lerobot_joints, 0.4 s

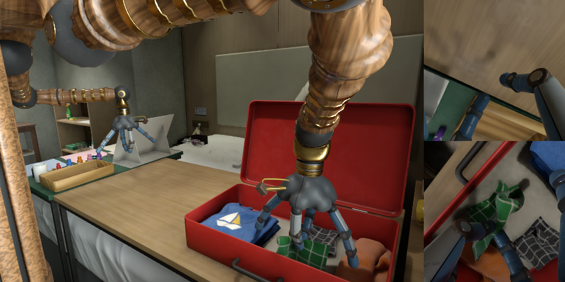R joints 95 95 -124 120 80 -58 24, 400 -550 102, -1 6 -100, 100 2 -1, 0, tips 0 -10 179, 115 0 177, 0 9 178, -116 0 177. L joints 77 72 -97 112 71 -91 112, 574 436 159, -1 0 -100, -23 -97 0, 31, tips 0 25 179, 146 0 158, 0 -25 179, -146 0 158. Torso joints 396. Base. Camera -184 -768 502, 75 63 -23, 64 -77 -4
{"right_j1.pos": 95.1, "right_j2.pos": 94.9, "right_j3.pos": -123.7, "right_j4.pos": 120.1, "right_j5.pos": 79.8, "right_j6.pos": -57.7, "right_j7.pos": 24.1, "right_grip.pos": 0, "right_thumb_x.pos": 0.0, "right_thumb_y.pos": -9.6, "right_thumb_z.pos": 178.7, "right_index_x.pos": 115.4, "right_index_y.pos": -0.1, "right_index_z.pos": 177.4, "right_middle_x.pos": 0.3, "right_middle_y.pos": 9.4, "right_middle_z.pos": 178.4, "right_ring_x.pos": -116.1, "right_ring_y.pos": 0.0, "right_ring_z.pos": 177.0, "left_j1.pos": 77.2, "left_j2.pos": 72.3, "left_j3.pos": -96.8, "left_j4.pos": 111.9, "left_j5.pos": 71.2, "left_j6.pos": -90.6, "left_j7.pos": 112.3, "left_grip.pos": 16, "left_thumb_x.pos": 0.0, "left_thumb_y.pos": 25.1, "left_thumb_z.pos": 179.0, "left_index_x.pos": 146.1, "left_index_y.pos": -0.1, "left_index_z.pos": 157.6, "left_middle_x.pos": -0.2, "left_middle_y.pos": -25.2, "left_middle_z.pos": 179.1, "left_ring_x.pos": -145.8, "left_ring_y.pos": 0.0, "left_ring_z.pos": 157.7, "t1.pos": 396.1, "forward.pos": 0.0, "left.pos": 0.0, "turn_left.pos": 0.0}

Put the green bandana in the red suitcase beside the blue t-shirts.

{"right_j1.pos": 91.4, "right_j2.pos": 94.6, "right_j3.pos": -124.1, "right_j4.pos": 116.5, "right_j5.pos": 83.7, "right_j6.pos": -59.5, "right_j7.pos": 22.9, "right_grip.pos": 0, "right_thumb_x.pos": 0.0, "right_thumb_y.pos": 8.7, "right_thumb_z.pos": 166.7, "right_index_x.pos": 115.3, "right_index_y.pos": -0.1, "right_index_z.pos": 177.4, "right_middle_x.pos": 0.1, "right_middle_y.pos": -17.0, "right_middle_z.pos": 160.6, "right_ring_x.pos": -115.8, "right_ring_y.pos": 0.0, "right_ring_z.pos": 177.1, "left_j1.pos": 77.2, "left_j2.pos": 72.4, "left_j3.pos": -96.8, "left_j4.pos": 112.0, "left_j5.pos": 71.3, "left_j6.pos": -90.6, "left_j7.pos": 112.3, "left_grip.pos": 16, "left_thumb_x.pos": 0.0, "left_thumb_y.pos": 25.3, "left_thumb_z.pos": 178.9, "left_index_x.pos": 145.9, "left_index_y.pos": -0.1, "left_index_z.pos": 157.9, "left_middle_x.pos": 0.0, "left_middle_y.pos": -25.7, "left_middle_z.pos": 178.6, "left_ring_x.pos": -145.2, "left_ring_y.pos": 0.0, "left_ring_z.pos": 157.8, "t1.pos": 395.2, "forward.pos": 0.0, "left.pos": 0.0, "turn_left.pos": 0.0}
